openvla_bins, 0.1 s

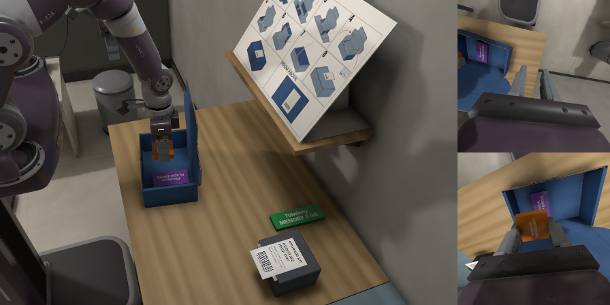R -175 -10 985, -4 72 69, -18 -68 71, 55. L -333 -288 1056, -5 72 69, -35 -66 66, 30. Base. Camera 846, 5 -72 -69

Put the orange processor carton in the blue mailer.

125 122 148 128 128 128 124 128 128 128 128 128 128 81 128 128 128
